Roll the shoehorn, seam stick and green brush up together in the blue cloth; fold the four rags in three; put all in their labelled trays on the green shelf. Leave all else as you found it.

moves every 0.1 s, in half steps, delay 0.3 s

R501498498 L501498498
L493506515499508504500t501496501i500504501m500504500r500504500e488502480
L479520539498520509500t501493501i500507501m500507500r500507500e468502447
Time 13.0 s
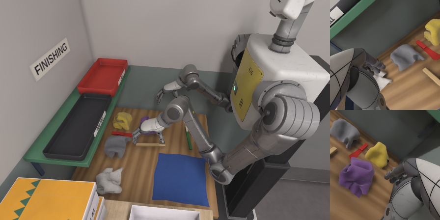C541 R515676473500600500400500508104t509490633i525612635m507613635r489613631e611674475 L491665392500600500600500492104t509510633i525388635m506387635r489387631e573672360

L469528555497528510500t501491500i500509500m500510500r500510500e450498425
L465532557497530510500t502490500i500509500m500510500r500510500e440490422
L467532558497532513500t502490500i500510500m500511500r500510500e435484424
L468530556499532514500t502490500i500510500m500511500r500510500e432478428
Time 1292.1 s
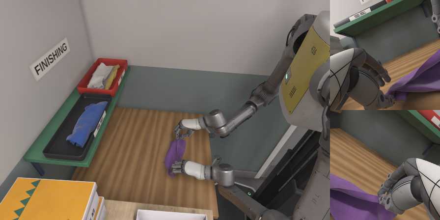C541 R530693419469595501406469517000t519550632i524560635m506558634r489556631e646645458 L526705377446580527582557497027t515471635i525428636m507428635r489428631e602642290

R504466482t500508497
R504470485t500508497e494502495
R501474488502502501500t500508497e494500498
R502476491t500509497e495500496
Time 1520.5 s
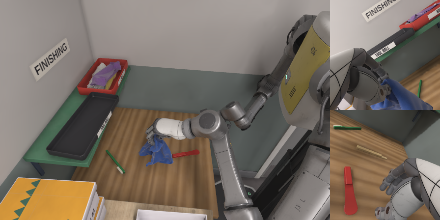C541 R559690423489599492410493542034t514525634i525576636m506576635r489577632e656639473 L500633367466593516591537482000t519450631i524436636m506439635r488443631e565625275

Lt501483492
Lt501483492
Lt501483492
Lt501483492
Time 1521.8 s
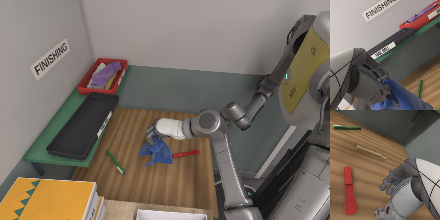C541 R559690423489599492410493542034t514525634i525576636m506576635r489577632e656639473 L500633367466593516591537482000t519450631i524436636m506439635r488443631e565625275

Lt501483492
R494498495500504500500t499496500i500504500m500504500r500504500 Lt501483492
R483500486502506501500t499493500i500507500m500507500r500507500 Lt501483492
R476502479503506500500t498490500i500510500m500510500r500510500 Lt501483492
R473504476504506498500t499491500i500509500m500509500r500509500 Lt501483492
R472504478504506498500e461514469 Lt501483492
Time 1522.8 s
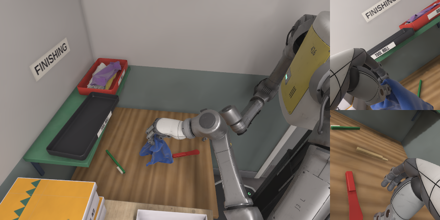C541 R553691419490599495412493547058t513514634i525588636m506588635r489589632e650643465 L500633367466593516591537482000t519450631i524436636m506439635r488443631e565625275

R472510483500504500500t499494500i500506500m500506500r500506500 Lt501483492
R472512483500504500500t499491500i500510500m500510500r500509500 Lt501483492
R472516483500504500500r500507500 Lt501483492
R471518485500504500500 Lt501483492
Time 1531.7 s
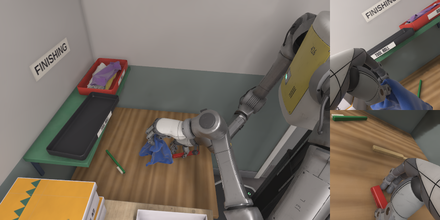C541 R530711405494600495418498557040t514523634i525579635m506580635r489580631e625645443 L500633367466593516591537482000t519450631i524436636m506439635r488443631e565625275

R503498500500500503500t500503500i500496500m500497500r500497500 Lt501483492
R503500500500500503500m500496500r500497500 Lt501483492
Rt501503500i500495500m500495500r500496500 Lt501483492
R502498501502500501500t500501500i500499500m500499500r500497500 Lt501483492
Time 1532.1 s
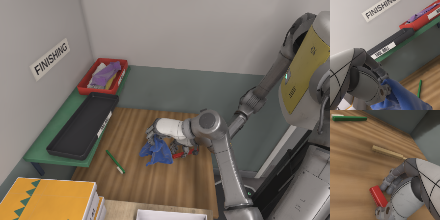C541 R529711405494600496418497557035t515526634i525577635m506578635r489577631e625645443 L500633367466593516591537482000t519450631i524436636m506439635r488443631e565625275

R502498501t500505499i500497499m500499500r500496500 Lt501483492
R503498500500500503500t501511498i499494499m500498500 Lt501483492
R503498500502500504500t501514497i499493498m500497499r500497500 Lt501483492
Rt500511497 Lt501483492
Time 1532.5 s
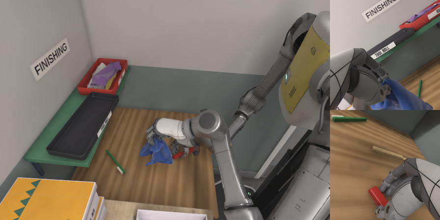C541 R529711405493600496418496557029t515528634i525573635m506574635r489573631e625645443 L500633367466593516591537482000t519450631i524436636m506439635r488443631e565625275

Rt500508498i500493498m500497499r500497500 Lt501483492
R502500501502500501500t499506498 Lt501483492
Rt499506499m500498500r500497499 Lt501483492
Rt499508498i499493499m500498500r500497499 Lt501483492
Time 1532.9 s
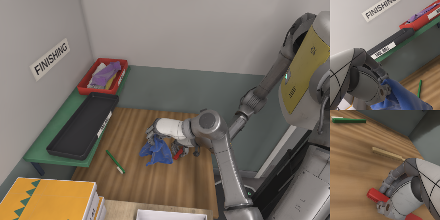C541 R529711405491600498418494557018t516537633i524570634m506571634r489569631e625646443 L500633367466593516591537482000t519450631i524436636m506439635r488443631e565625275

Rt499508498 Lt501483492
Rt500509497i499492498r500498499 Lt501483492
Rt500510498m500498500 Lt501483492
Rt500510498 Lt501483492
Rt500510497m500497499r500499500 Lt501483492
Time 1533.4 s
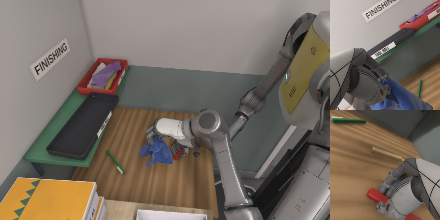C541 R529711405490600498418493557016t516536633i525568635m506569635r489567631e625646443 L500633367466593516591537482000t519450631i524436636m506439635r488443631e565625275

Rt500510497i499492498 Lt501483492
Rt499510497 Lt501483492
Rt499510497 Lt501483492
Rt499510497 Lt501483492
Rt499510497 Lt501483492
Rt499510497 Lt501483492
R504498501t499510497 Lt501483492
R504492501t499510497 Lt501483492
R502484501t499510497e498500509 Lt501483492
R502480501t499510497e495500509 Lt501483492
R502478501t499510497 Lt501483492
R502478501t499510497 Lt501483492
R502480501t499510497 Lt501483492
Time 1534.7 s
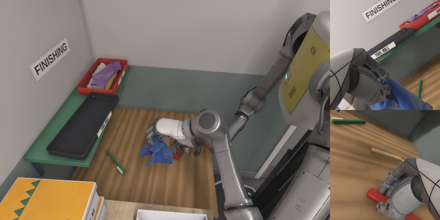C541 R530710405490600498418493557016t516536633i525568635m506568634r489568631e625646443 L500633367466593516591537482000t519450631i524436636m506439635r488443631e565625275

R503486500t499510497 Lt501483492
Rt498510497 Lt501483492
Rt498510497 Lt501483492
Rt498510497 Lt501483492
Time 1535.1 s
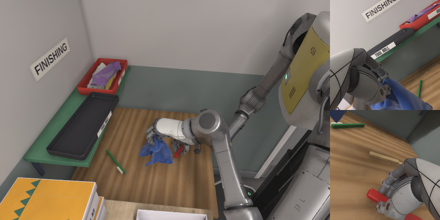C541 R530706405490600498418493557016t516536633i525568635m506568634r489568631e626646444 L500633367466593516591537482000t519450631i524436636m506439635r488443631e565625275

R500498503t498510497 Lt501483492
R484492508499494502500t498510497 Lt501483492
R465486516500488503500t498510497 Lt501483492
R454482520502486501500t498510497 Lt501483492
R454484520500486500500t498510497 Lt501483492
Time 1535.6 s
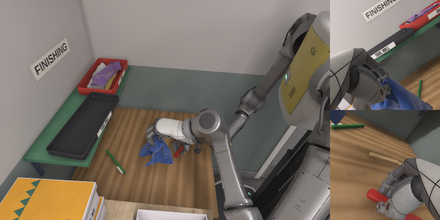C541 R530705405490600498418493557016t516536634i525568635m506568634r489568631e626646444 L500633367466593516591537482000t519450631i524436636m506439635r488443631e565625275

R452484518499486502500t498510497e461486527 Lt501483492
R452484518500486503500t498511497i499491498m500497499e458484528 Lt501483492
R454486517500486503500t498511497e459482523 Lt501483492
R454490517500486500500t498511496 Lt501483492
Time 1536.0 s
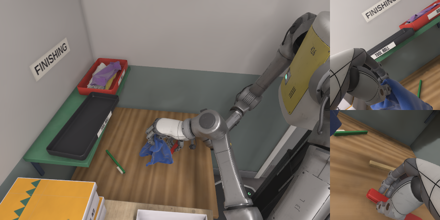C541 R521703408490599498413493549016t516536634i525568635m506568634r489568631e620644448 L500633367466593516591537482000t519450631i524436636m506439635r488443631e565625275

R452494516500486500500t498512496 Lt501483492
R450494514500486503500t498512496 Lt501483492
R449496513500486503500t498512496 Lt501483492
R446498513499486502500t498512496 Lt501483492
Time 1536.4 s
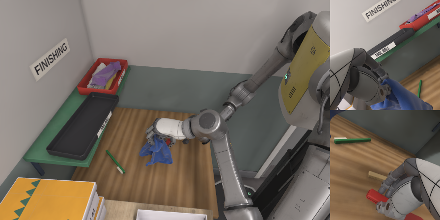C541 R510700412490599497409492540016t516535634i525567635m506568634r489568631e611640453 L500633367466593516591537482000t519450631i524436636m506439635r488443631e565625275

R439500513499484502500t498512496 Lt501483492
R436502513499486502500t498512496e441470504 Lt501483492
R436504513500486500500t498512496 Lt501483492
R438504514500486500500t498512496 Lt501483492
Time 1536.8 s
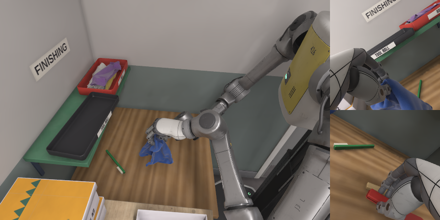C541 R500700414489599497406491532016t516536634i525567636m506568634r489568631e603637455 L500633367466593516591537482000t519450631i524436636m506439635r488443631e565625275

R444506512499486502500t498512496 Lt501483492
R453508508499486502500t497512497i499492497 Lt501483492
R467508507500486500500t497512497 Lt501483492
R478508505500486500500t497512496 Lt501483492
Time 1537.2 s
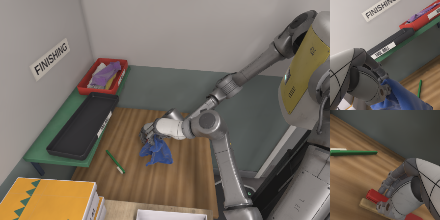C541 R485702417490599495402492520016t516536633i525567636m506568634r489568631e590630454 L500633367466593516591537482000t519450631i524436636m506439635r488443631e565625275

R489512504t497512496 Lt501483492
R498518503t497512496 Lt501483492
R503522502500500503500t497512496 Lt501483492
R504524501t497512496 Lt501483492
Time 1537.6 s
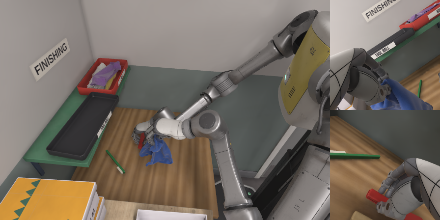C541 R476704418491599494401492510016t516535634i525567635m506568634r489567631e583626451 L500633367466593516591537482000t519450631i524436636m506439635r488443631e565625275

R503520500t497512496 Lt501483492
R502514501t498510497i499494498 Lt501483492
R503506500t499504499i500498499m500499500r500499500 Lt501483492
Rt500499500i500501500m500501500r500501500 Lt501483492
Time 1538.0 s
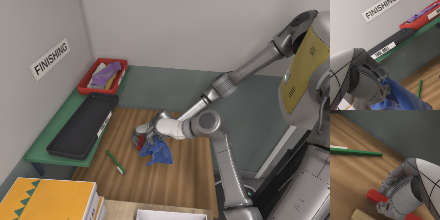C541 R476708418491599494401491508016t516535634i525567635m506568634r489567631e582626447 L500633367466593516591537482000t519450631i524436636m506439635r488443631e565625275

Lt501483492
Rt500499500m500501500r500501500 Lt501483492
R503498502t500499500i500501500m500501500r500502500 Lt501483492
Rt500497500i500503500m500503500r500503500 Lt501483492
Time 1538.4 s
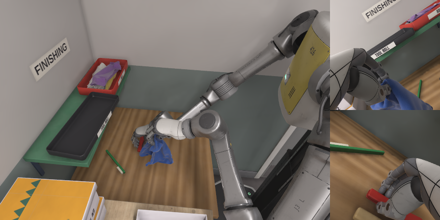C541 R476711418490599494401491508018t516535634i525568635m506568635r489568631e581626444 L500633367466593516591537482000t519450631i524436636m506439635r488443631e565625275

Rt499496500i500504500m500503500r500504500 Lt501483492
Rr500504500 Lt501483492
Rt500497500i500502500m500502500 Lt501483492
Lt501483492
